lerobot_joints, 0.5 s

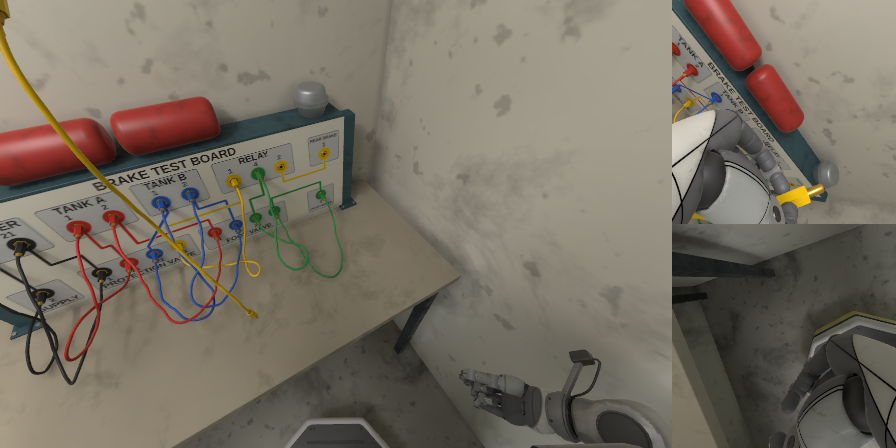R joints -45 52 2 128 -103 47 -70, 262 -262 101, 44 87 -24, 1 -27 -96, 9, tips 17 33 122, 18 69 124, 7 47 80, -11 44 71. L joints 148 123 -99 132 -77 66 -31, 414 282 670, 65 -76 -9, -54 -54 64, 2, tips 18 -38 123, 19 -62 123, 7 -49 68, -11 -47 60. Torso joints 824. Base. Head -1 47. Camera 131 -1 703, 68 -1 -73, -1 -100 0
{"right_j1.pos": -44.9, "right_j2.pos": 52.5, "right_j3.pos": 2.0, "right_j4.pos": 127.8, "right_j5.pos": -102.6, "right_j6.pos": 47.1, "right_j7.pos": -69.7, "right_grip.pos": 9, "right_thumb_x.pos": 16.8, "right_thumb_y.pos": 32.6, "right_thumb_z.pos": 121.7, "right_index_x.pos": 17.9, "right_index_y.pos": 69.0, "right_index_z.pos": 123.9, "right_middle_x.pos": 7.1, "right_middle_y.pos": 47.2, "right_middle_z.pos": 79.9, "right_ring_x.pos": -10.7, "right_ring_y.pos": 43.8, "right_ring_z.pos": 70.8, "left_j1.pos": 148.1, "left_j2.pos": 122.6, "left_j3.pos": -99.1, "left_j4.pos": 131.9, "left_j5.pos": -77.1, "left_j6.pos": 65.7, "left_j7.pos": -31.4, "left_grip.pos": 1, "left_thumb_x.pos": 17.5, "left_thumb_y.pos": -37.7, "left_thumb_z.pos": 122.6, "left_index_x.pos": 19.1, "left_index_y.pos": -61.6, "left_index_z.pos": 123.2, "left_middle_x.pos": 7.1, "left_middle_y.pos": -49.2, "left_middle_z.pos": 67.8, "left_ring_x.pos": -11.0, "left_ring_y.pos": -47.1, "left_ring_z.pos": 60.2, "t1.pos": 824.4, "forward.pos": 0.0, "left.pos": 0.0, "turn_left.pos": 0.0, "pan.pos": -0.6, "tilt.pos": 47.1}

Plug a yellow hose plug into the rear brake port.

{"right_j1.pos": -44.9, "right_j2.pos": 52.5, "right_j3.pos": 2.0, "right_j4.pos": 127.8, "right_j5.pos": -102.6, "right_j6.pos": 47.1, "right_j7.pos": -69.7, "right_grip.pos": 9, "right_thumb_x.pos": 17.1, "right_thumb_y.pos": 32.6, "right_thumb_z.pos": 121.7, "right_index_x.pos": 17.6, "right_index_y.pos": 68.8, "right_index_z.pos": 123.9, "right_middle_x.pos": 7.1, "right_middle_y.pos": 47.3, "right_middle_z.pos": 80.1, "right_ring_x.pos": -10.7, "right_ring_y.pos": 43.7, "right_ring_z.pos": 70.6, "left_j1.pos": 148.1, "left_j2.pos": 122.6, "left_j3.pos": -99.1, "left_j4.pos": 131.9, "left_j5.pos": -77.0, "left_j6.pos": 65.7, "left_j7.pos": -31.4, "left_grip.pos": 0, "left_thumb_x.pos": 22.5, "left_thumb_y.pos": -46.7, "left_thumb_z.pos": 119.5, "left_index_x.pos": 20.5, "left_index_y.pos": -52.4, "left_index_z.pos": 118.2, "left_middle_x.pos": 7.1, "left_middle_y.pos": -49.2, "left_middle_z.pos": 67.9, "left_ring_x.pos": -11.0, "left_ring_y.pos": -47.1, "left_ring_z.pos": 60.3, "t1.pos": 824.4, "forward.pos": 0.0, "left.pos": 0.0, "turn_left.pos": 0.0, "pan.pos": -0.6, "tilt.pos": 47.1}
